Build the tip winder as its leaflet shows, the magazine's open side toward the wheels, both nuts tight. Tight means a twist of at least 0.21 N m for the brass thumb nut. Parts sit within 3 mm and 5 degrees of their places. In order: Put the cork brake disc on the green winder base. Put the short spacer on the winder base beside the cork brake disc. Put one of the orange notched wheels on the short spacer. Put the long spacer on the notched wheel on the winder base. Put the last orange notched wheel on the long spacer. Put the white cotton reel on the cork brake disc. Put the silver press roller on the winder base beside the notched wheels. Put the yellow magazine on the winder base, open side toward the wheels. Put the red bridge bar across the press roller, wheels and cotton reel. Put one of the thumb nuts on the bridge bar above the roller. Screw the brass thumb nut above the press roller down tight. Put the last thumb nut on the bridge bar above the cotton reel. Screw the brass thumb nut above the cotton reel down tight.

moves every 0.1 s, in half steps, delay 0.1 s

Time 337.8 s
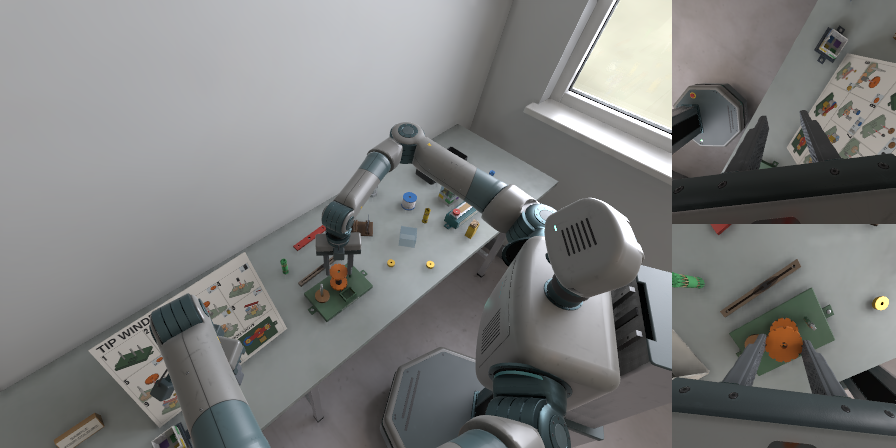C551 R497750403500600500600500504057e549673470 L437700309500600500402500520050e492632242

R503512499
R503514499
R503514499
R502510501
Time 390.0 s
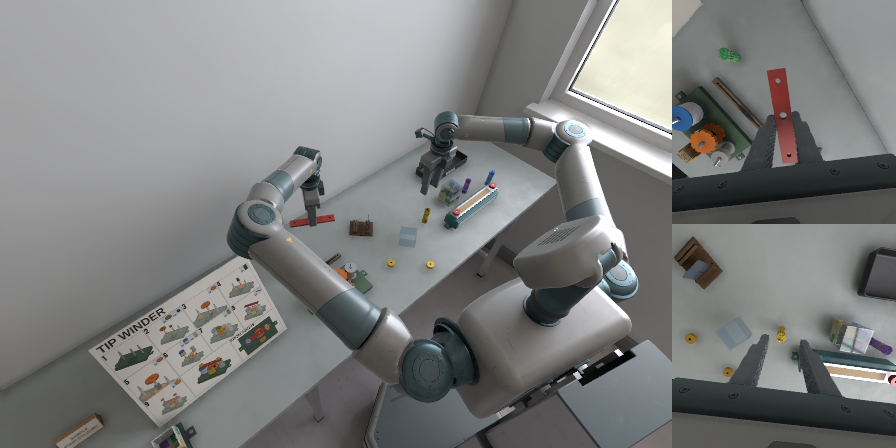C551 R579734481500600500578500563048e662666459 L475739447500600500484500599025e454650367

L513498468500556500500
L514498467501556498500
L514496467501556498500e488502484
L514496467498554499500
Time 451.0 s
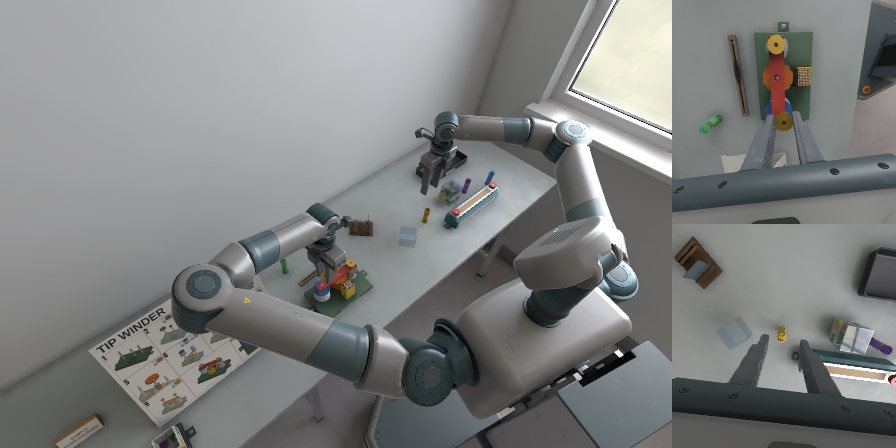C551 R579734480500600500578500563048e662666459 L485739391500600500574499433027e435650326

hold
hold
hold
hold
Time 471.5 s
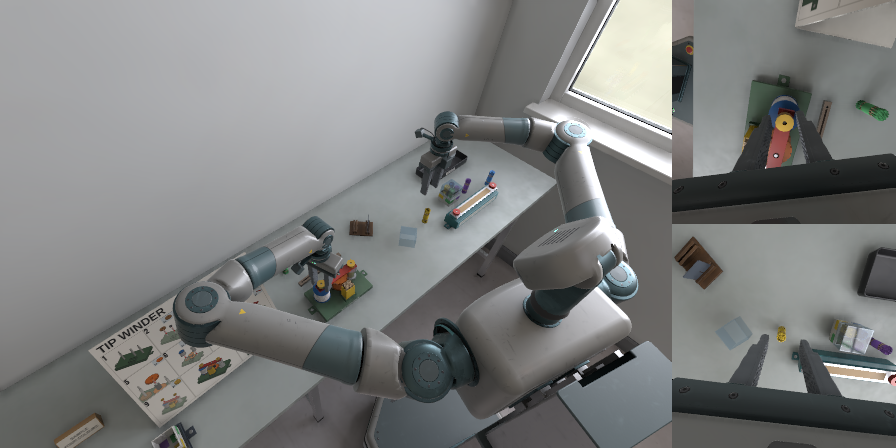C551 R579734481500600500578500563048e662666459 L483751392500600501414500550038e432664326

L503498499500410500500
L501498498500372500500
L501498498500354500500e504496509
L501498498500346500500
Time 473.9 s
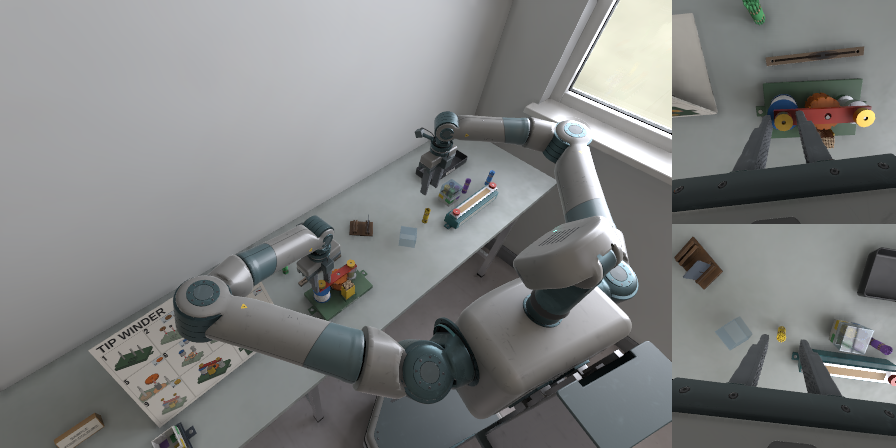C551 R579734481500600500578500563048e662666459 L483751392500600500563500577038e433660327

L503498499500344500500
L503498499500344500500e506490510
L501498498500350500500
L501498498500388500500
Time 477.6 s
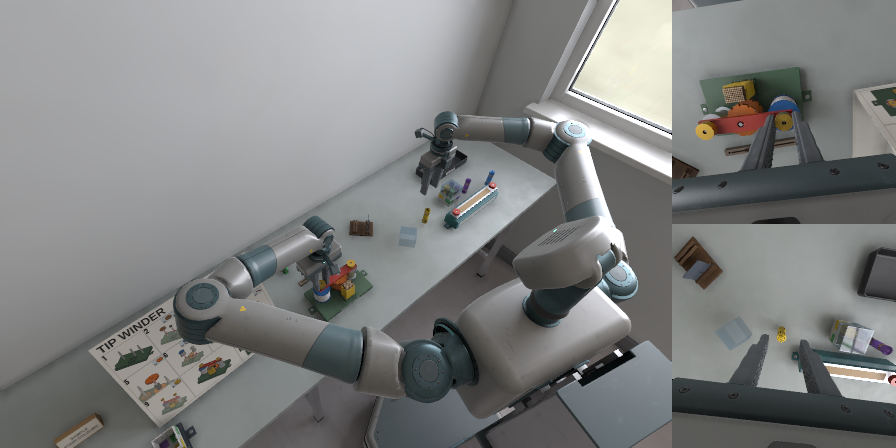C551 R579734481500600500578500563048e662666459 L483751392500600500417500444026e433662327

L504498498500658500500
L504498498500650500500e502502505
L504498498500612500500
hold
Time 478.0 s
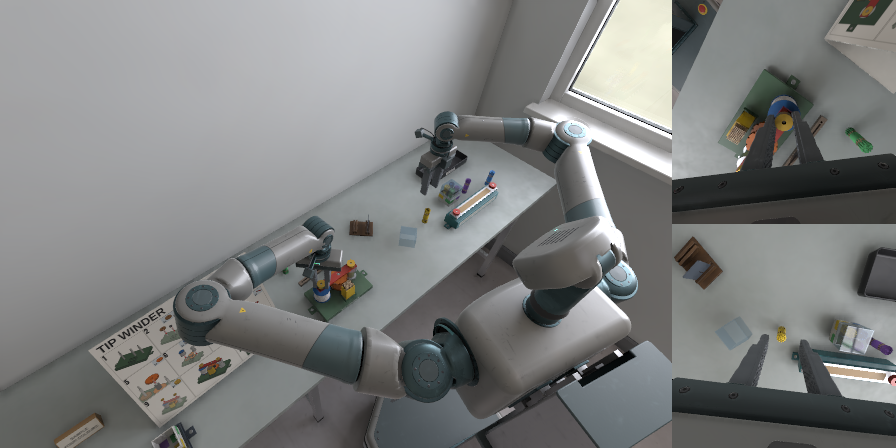C551 R579734481500600500578500563048e662666459 L483751392500600500403500522026e432664327

hold
hold
hold
hold
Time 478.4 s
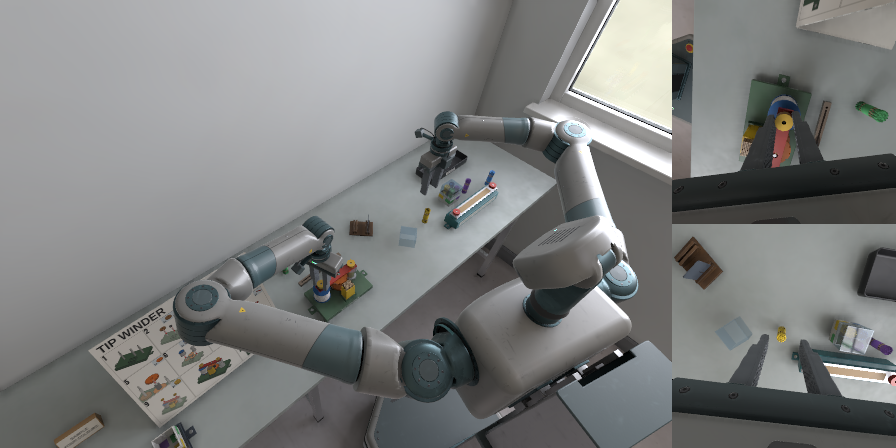C551 R579734481500600500578500563048e662666459 L483751392500600500413500549026e432663327

L504498498500500500512
hold
hold
hold
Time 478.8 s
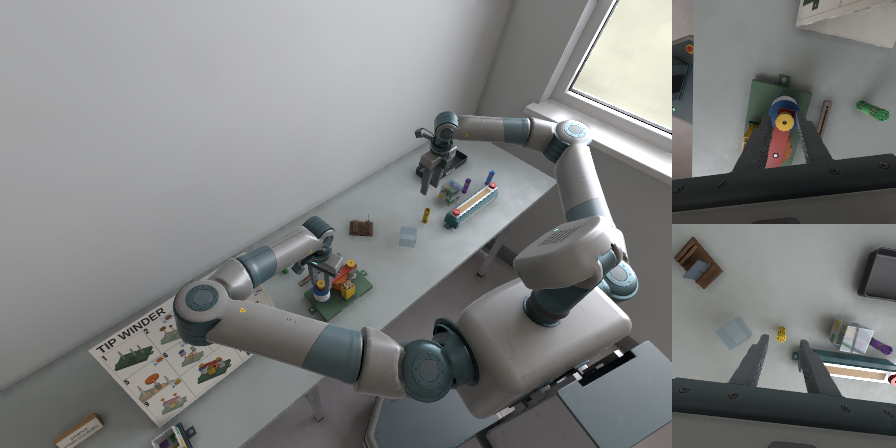C551 R579734481500600500578500563048e662666459 L484751392500600500413500550038e432663327

L500500500500492500500
L500498500500454500500
L501498498500410500500e503496506
L501498498500372500500
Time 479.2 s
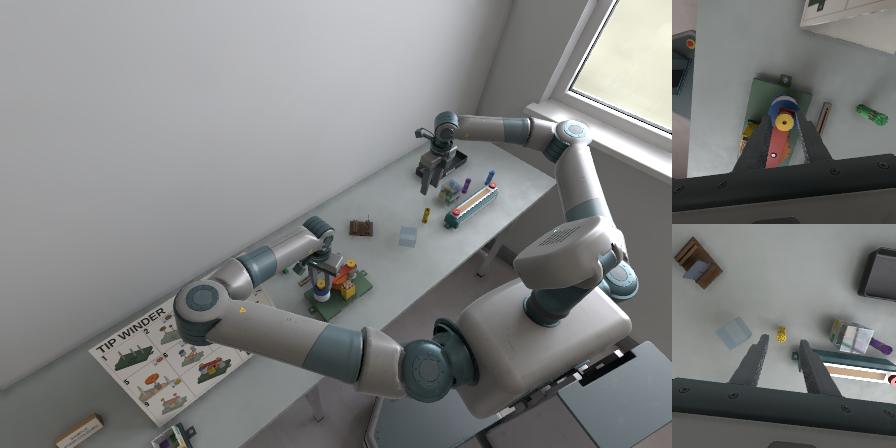C551 R579734481500600500578500563048e662666459 L484751392500600500409500540038e432664327

L501498498500354500500
L501498498500346500500e503494506
L501498498500344500500
L501498498500344500500
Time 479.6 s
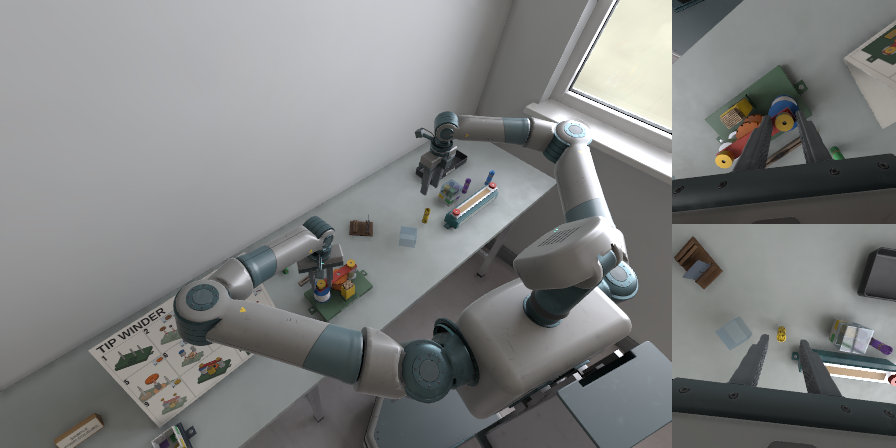C551 R579734481500600500578500563048e662666459 L483751392500600500405500468038e432663327

L503498499500344500500e502496508
L501498498500342500500
L501498498500342500500
L501498498500342500500e503496506
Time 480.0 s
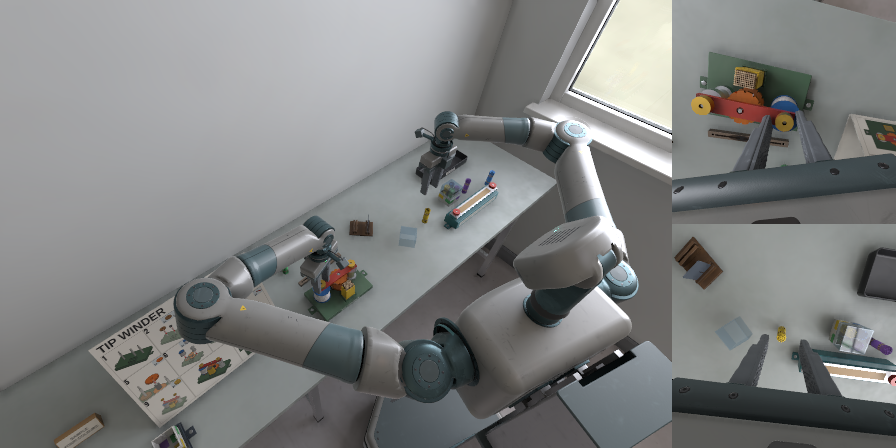C551 R579734481500600500578500563048e662666459 L483751392500600500459500409038e433662327

L501498498500342500500
L503498499500344500500e503492506
L504498498500344500500
L504498498500344500500e503494506
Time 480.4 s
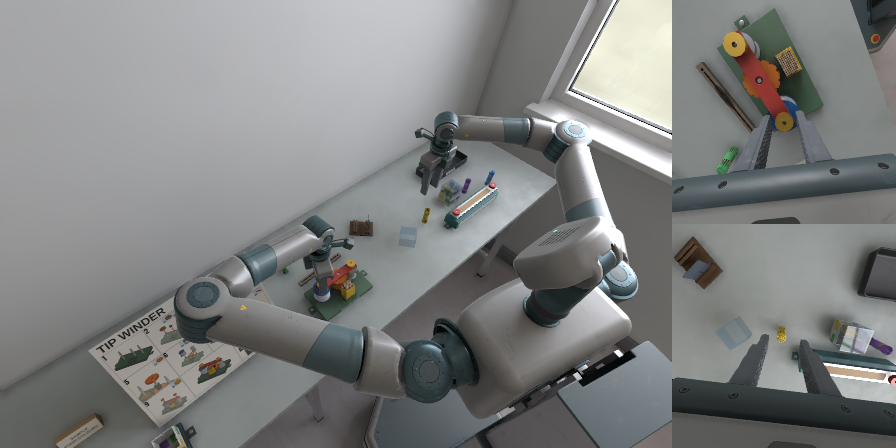C551 R579734481500600500578500563048e662666459 L483751392500600500539500408038e433662328

L501498498500342500500
L501498498500342500500e502494504
L501498498500342500500
L503498499500342500500
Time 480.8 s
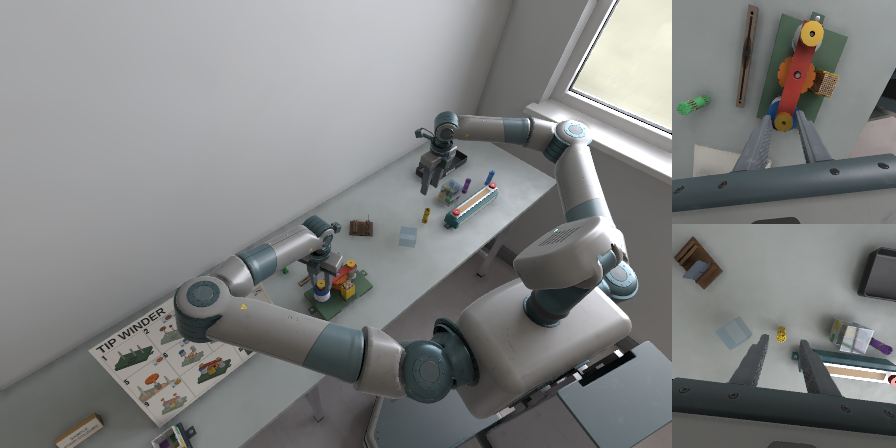C551 R579734481500600500578500563048e662666459 L483751392500600499594499466038e433661328

L503498499500342500500e503496506
L503498499499342502500
L501498498499344502500e503490506
L501498498499344502500
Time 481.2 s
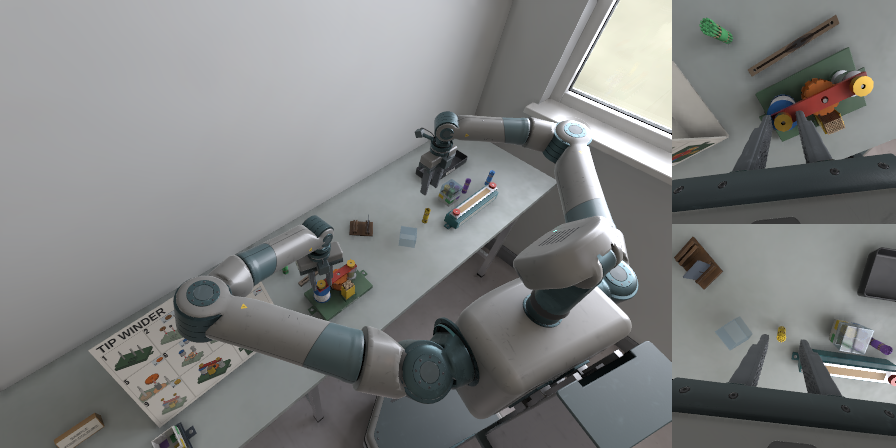C551 R579734481500600500578500563048e662666459 L484751392501600500589500546038e433661328

L501498498502344501500e504490505
L501498498502342501500
L501498498502342501500
L501498498500342500500e503496506
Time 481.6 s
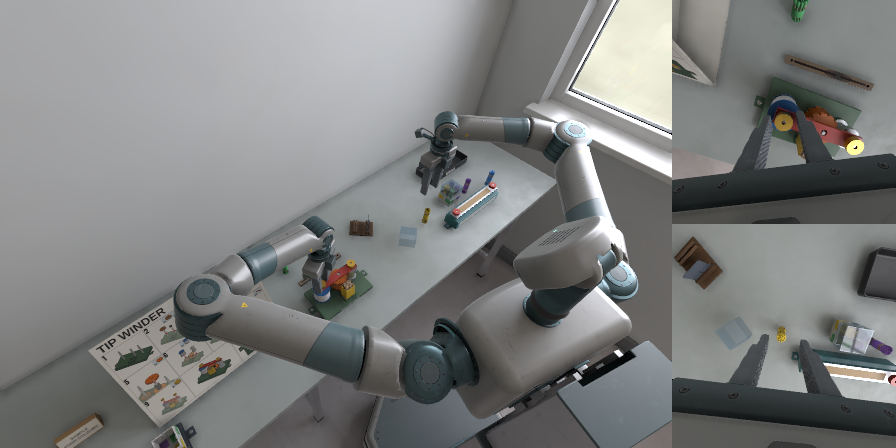C551 R579734481500600500578500563048e662666459 L483751392500600500528500596038e433659328

L503498499500350500500
L503498499500388500500
hold
L501498498500470500500
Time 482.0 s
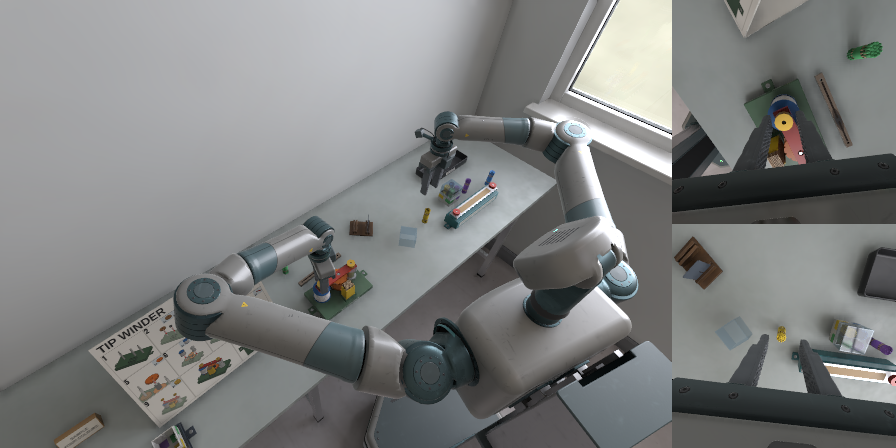C551 R579734481500600500578500563048e662666459 L484751392500600501457500590038e433659328

L501498498500490500462
hold
hold
hold
L501498498500508500500
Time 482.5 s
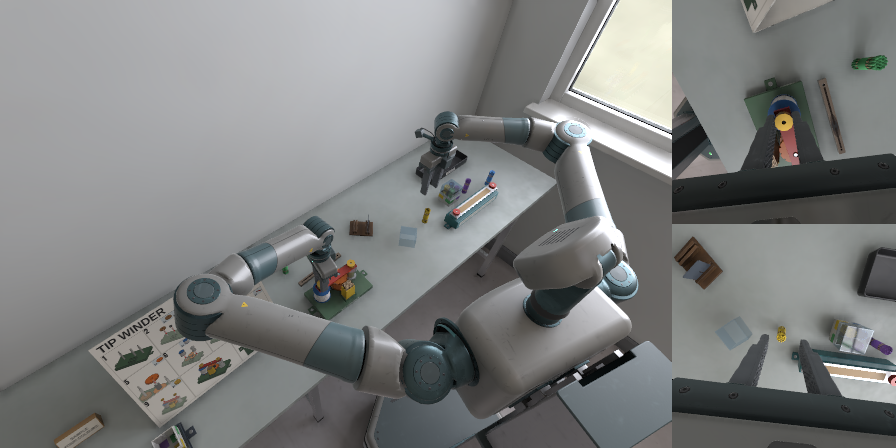C551 R579734481500600500578500563048e662666459 L483751392500600501450500587026e433659328

L501498498500546500500
L501498498500590500500e502500505
L501498498500626500500
L501498498500646500500
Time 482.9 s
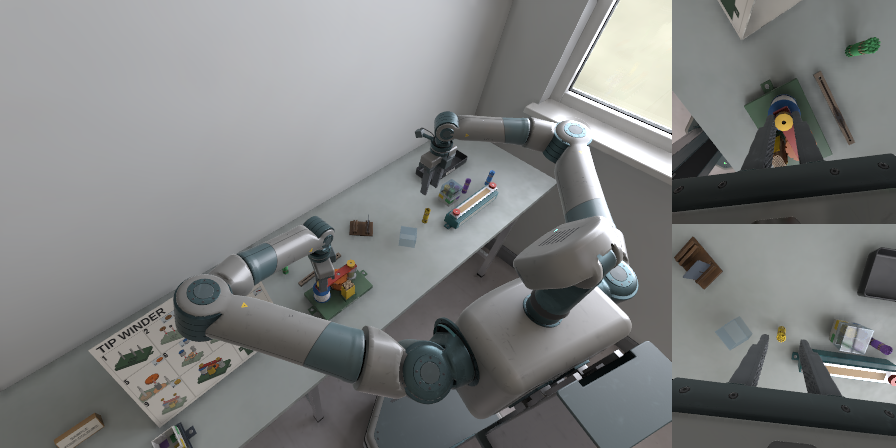C551 R579734481500600500578500563048e662666459 L483751392500600501473500596026e433659327

L501498498500654500500e502504505
L501498498500656500500
L501498498500658500500
L503498499500658500500e501504507
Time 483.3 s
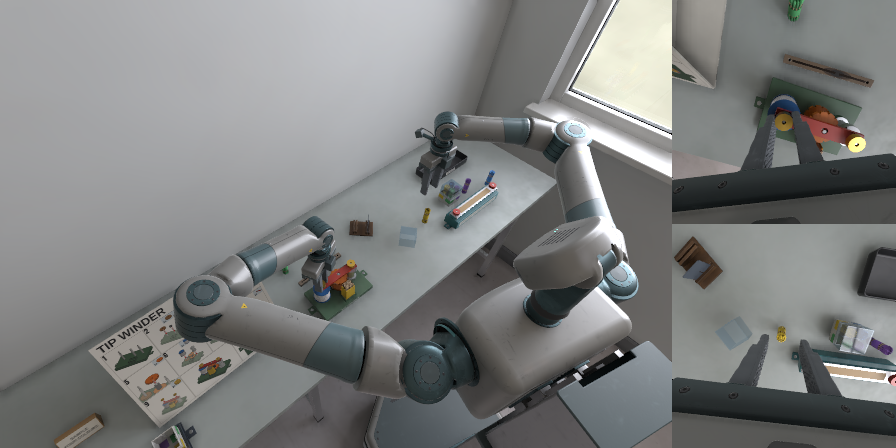C551 R579734481500600500578500563048e662666459 L483751392500600500550499587026e433660327

L503498499500658500500
L503498499500658500500e502500508
L503498499500658500500
L503498499500658500500
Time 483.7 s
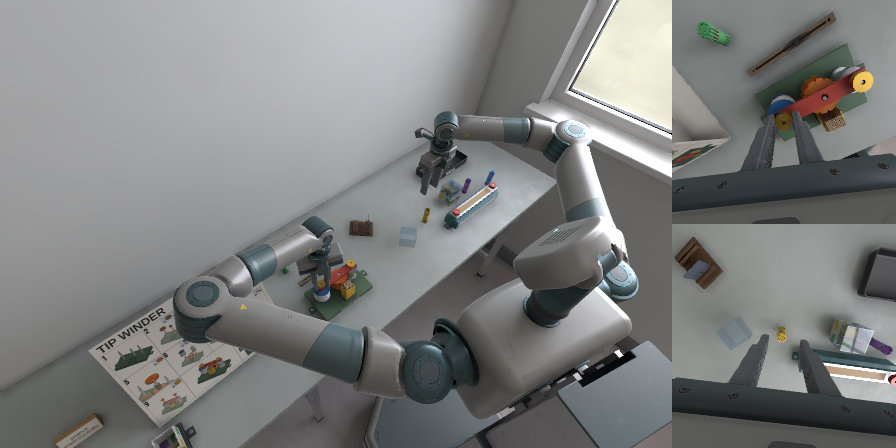C551 R579734480500600500578500563048e662666459 L483751392501600500597499522026e433661327

L503498499500656500500e501504507
L503498499500656500500
L503498499500658500500e502498508
L503498499500658500500
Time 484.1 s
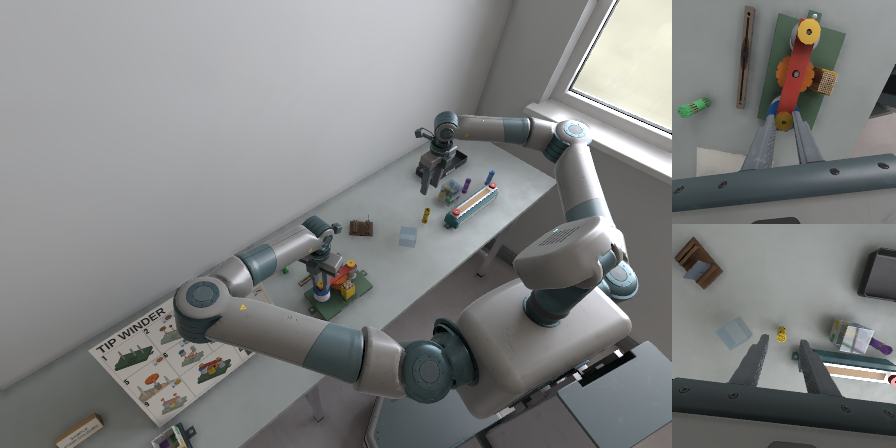C551 R579734481500600500578500563048e662666459 L483752392500600500583500444026e433661327

L504498500500658500500
L504498500500658500500e501506507
L504498500500658500500
L505498498500658500500e500502504
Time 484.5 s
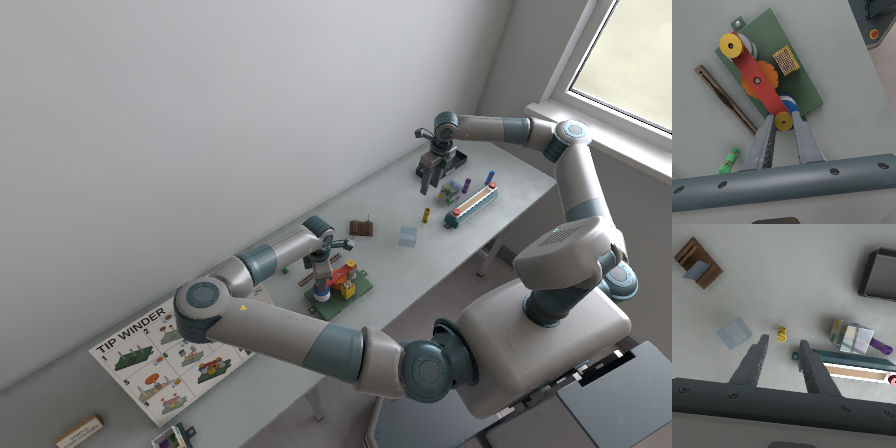C551 R579734480500600500578500563048e662666459 L483752392500600500515500401026e433662328

L505498498500658500500
L504498498500658500500e501500503
L504498498500658500500
L504498498500658500500
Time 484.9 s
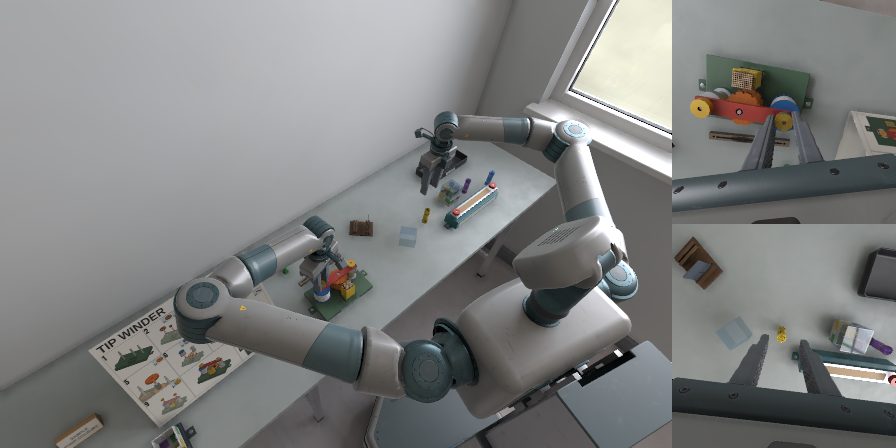C551 R579734481500600500578500563048e662666459 L483752392499600500438500422026e433662328

L504498498500658500500e499506502
L504498498500658500500
L504498498500658500500e501502503
L504498498498650499500
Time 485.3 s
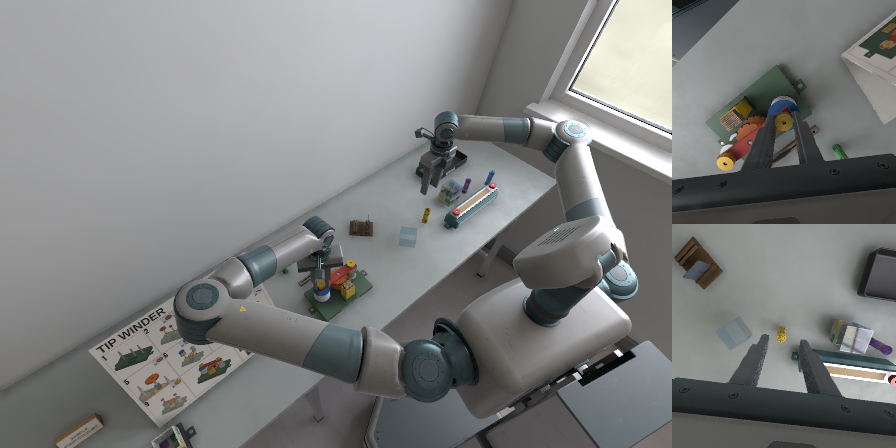C551 R579734481500600500578500563048e662666459 L483752392500600500400500493026e432663327

L504498498498612499500
hold
L504498498500530500500
hold
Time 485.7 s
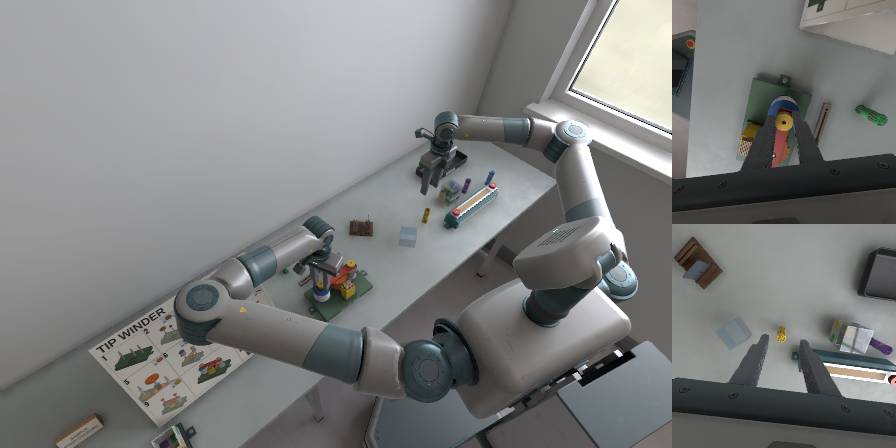C551 R579734481500600500578500563048e662666459 L483752392500600500411500547026e432664327

hold
L504498498500504500500
hold
hold
L504498498500502500512
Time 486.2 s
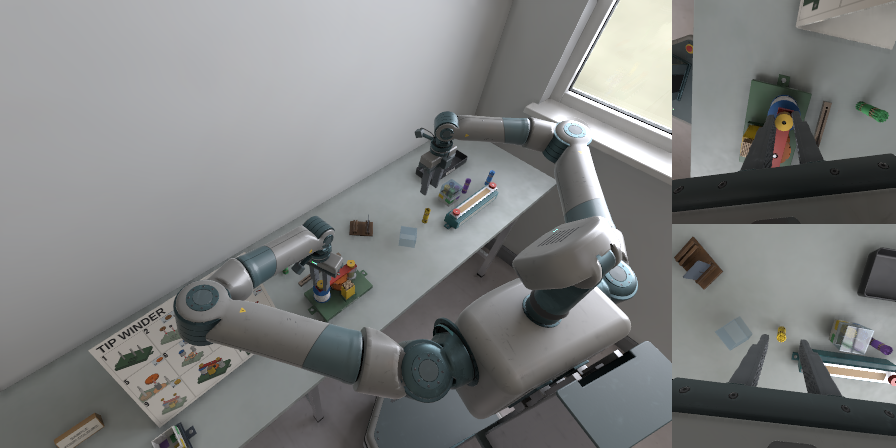C551 R579734481500600500578500563048e662666459 L483752392500600500413500549026e432664327

hold
hold
hold
L500498500500494500500
L500498500500460500500
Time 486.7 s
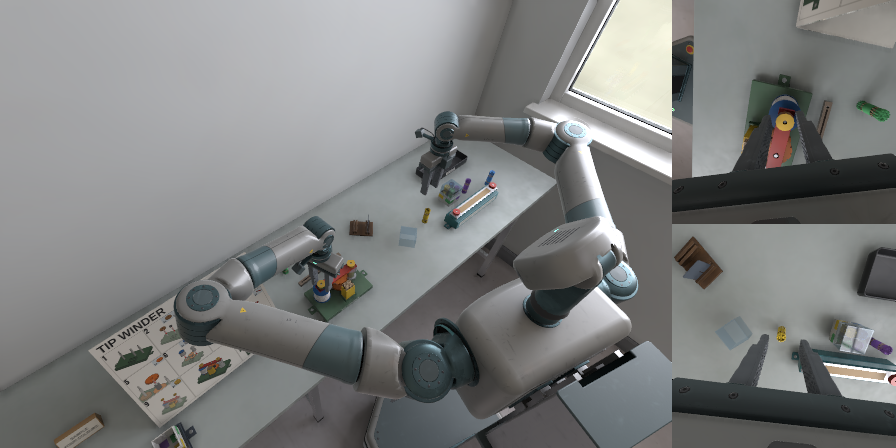C551 R579734481500600500578500563048e662666459 L484752392500600500413500550038e432664327

L501498498500420500500e502496505
L501498498500388500500
L501498498500372500500
L501498498500366500500e503494506
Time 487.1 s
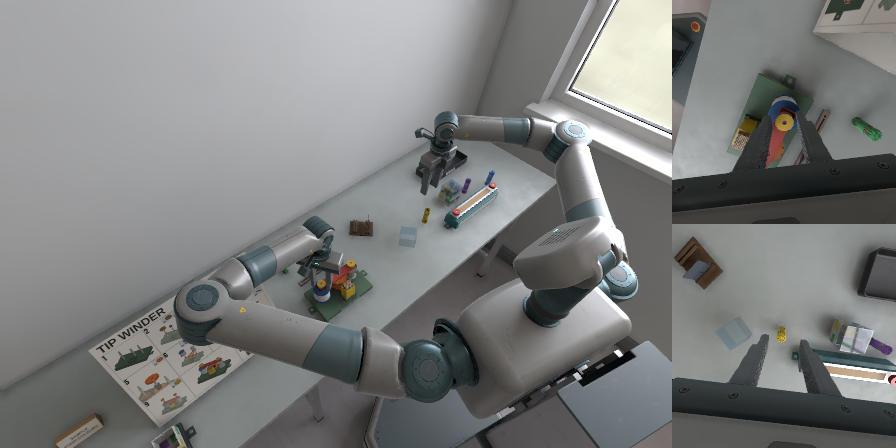C551 R579734481500600500578500563048e662666459 L484752392500600500402500521038e432664327

L501498498500370500500
L501498498500402500500
hold
L501498498500474500500
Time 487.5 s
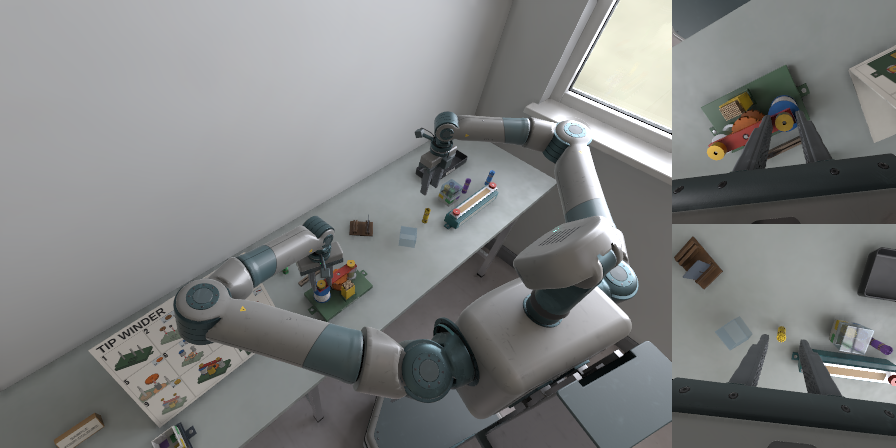C551 R579734481500600500578500563048e662666459 L483752392500600500410500457038e432663327

L503498499500490500462
hold
hold
L503498499
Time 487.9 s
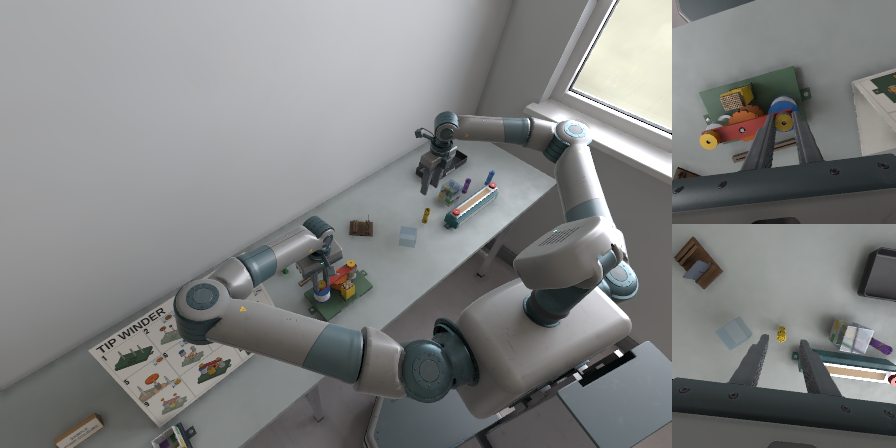C551 R579734481500600500578500563048e662666459 L483752392500600500415500447026e432663327

L503498499500506500500
L503498499500530500500
L503498499500554500500
L503498499502554501500e501498503
L503498499502538501500
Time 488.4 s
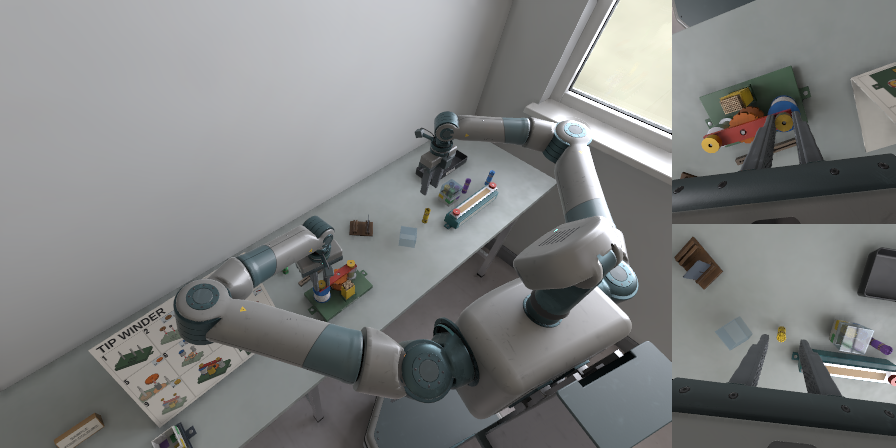C551 R579734481500600500578500563048e662666459 L483752392500600500411500455026e432663327

hold
hold
hold
hold
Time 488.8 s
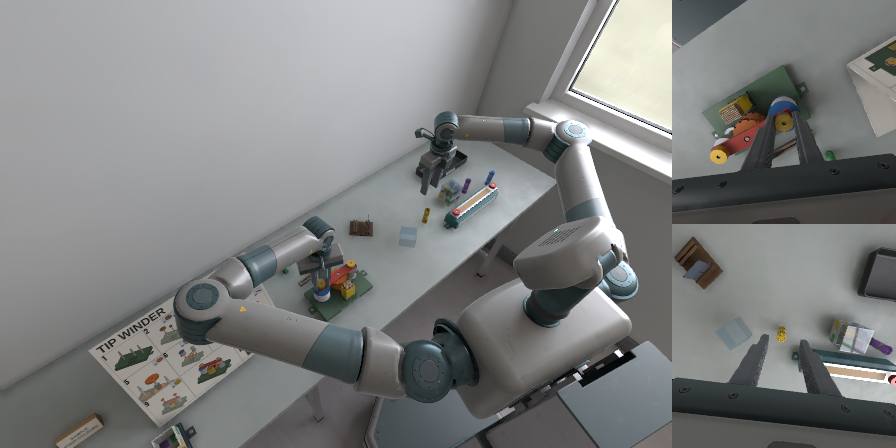C551 R579734481500600500578500563048e662666459 L483752392500600500405500469027e433663327

L503498499500504500517
hold
hold
hold
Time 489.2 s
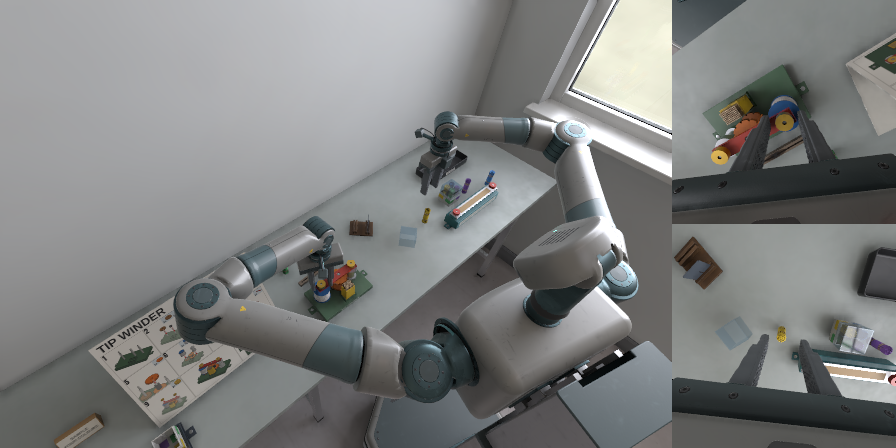C551 R579734481500600500578500563048e662666459 L484752392500600500404500470044e433663327

L501498498500500500500
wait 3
L503476499
L505450498
L516416495
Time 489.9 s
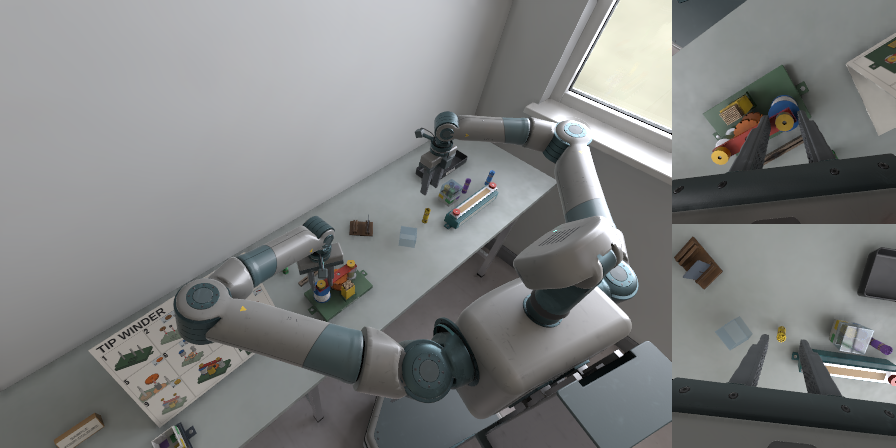C551 R579734481500600500578500563048e662666459 L483751392500600500404500470044e433663327

L532392493
L556380486e519434511
L579380482500500500540e527424525
L592386479500500500540e535420536
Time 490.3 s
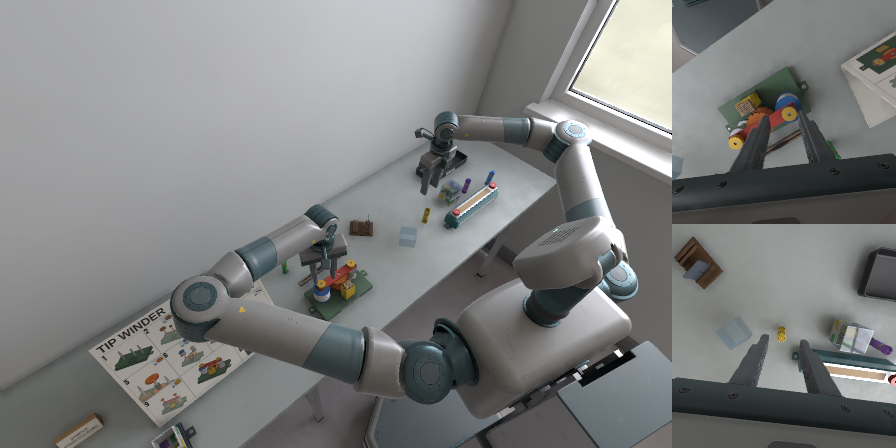C551 R579734480500600500578500563048e662666459 L487737392500600501404500470044e434656326

L592394479498500499540e537422537
L583410480498500499540
L566428485498500499540
L544454488498500499513
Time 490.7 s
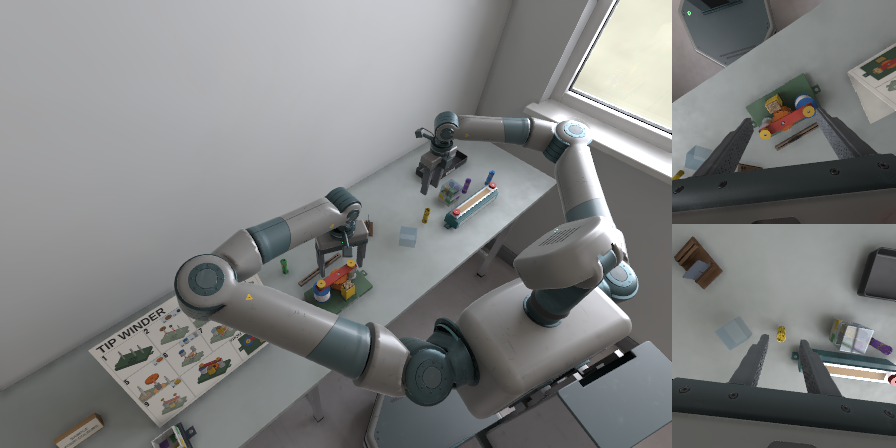C551 R579734481500600500578500563048e662666459 L500721389500600501404500470115e439644331

hold
hold
L504496498500500500500
hold
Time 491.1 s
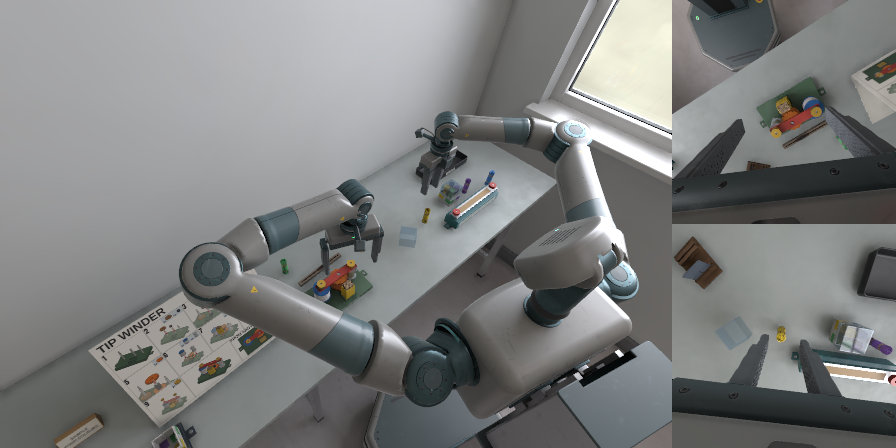C551 R579734481500600500578500563048e662666459 L506715388500600500404500470128e441640333

hold
hold
hold
hold
